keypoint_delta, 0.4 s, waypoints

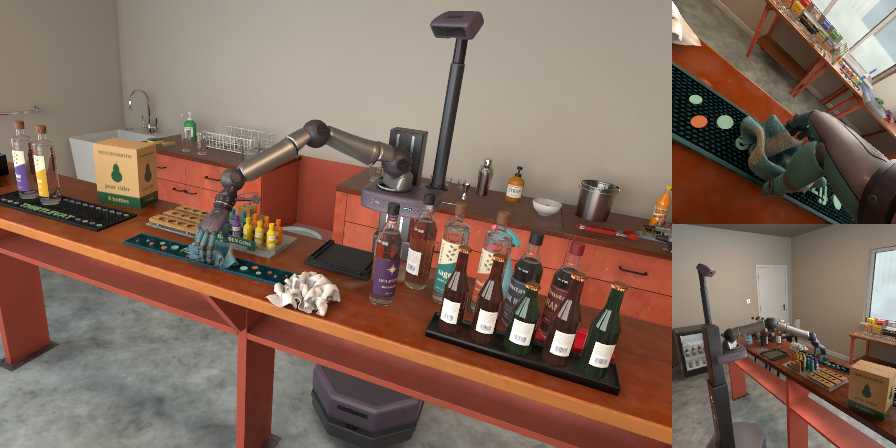R -319 638 1347, 0 100 0, -35 0 -94, 86, tips 15 -4 125, 21 97 125, 4 97 125, -13 97 121, -28 96 106. Base. Camera 674, 3 35 93, 100 -9 0

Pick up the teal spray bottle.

R500500501487500463514500535t500520500i500478500m500480500r500478500l500483502
